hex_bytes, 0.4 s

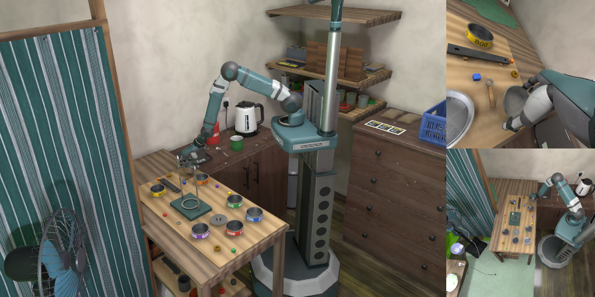R -241 1053 1822, 0 100 0, -99 0 13, 50, tips 15 1 125, 16 88 126, 6 43 67. Base. Camera 1116, -2 46 89, 100 5 0

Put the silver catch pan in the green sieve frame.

BAF68764481182C694A358008008008008008008028017D7800800800
